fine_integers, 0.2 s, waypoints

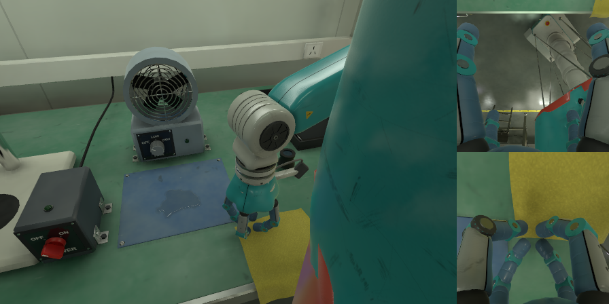R 221 -330 27, 0 2 -100, -11 99 2, 16, tips 0 -16 119, 13 0 118, 0 13 118, -13 0 118. L 353 -34 531, 0 0 -100, 0 -100 0, 126, tips 0 73 123, 73 0 123, 0 -73 123, -73 0 123. Camera 119 -75 408, 39 -68 -62, -87 -50 0
22080,-33011,2703,-1682,31335,332,1633,0,-1629,11934,1323,0,11832,0,1344,11825,-1287,0,11832,35273,-3371,53150,-31414,8,16,12610,0,7273,12312,7278,0,12309,0,-7278,12309,-7280,0,12308

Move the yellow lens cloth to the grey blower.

22046,-33066,1686,-1712,31327,317,1851,0,-2129,12334,2123,0,12332,0,2144,12325,-2187,0,12332,35284,-3371,53146,-31415,8,6,12610,0,7273,12311,7278,0,12309,0,-7278,12309,-7280,0,12308
